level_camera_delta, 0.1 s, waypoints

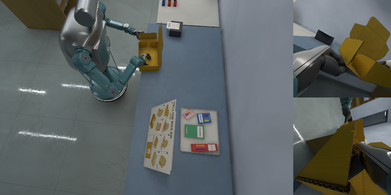R -14 1122 755, 52 85 1, 8 -6 100, 50, tips 14 14 124, 21 79 125, 4 79 126. L -71 1130 993, 30 22 -93, -94 20 -26, 0, tips 14 -39 124, 21 -47 125, 4 -50 125. Base. Camera 1920, -3 93 35, 100 3 0

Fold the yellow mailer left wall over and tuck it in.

R500512500500500502501t509500501i501500500m500500499 L510480495517512485501t502496499i501497500m500501500 B500500500
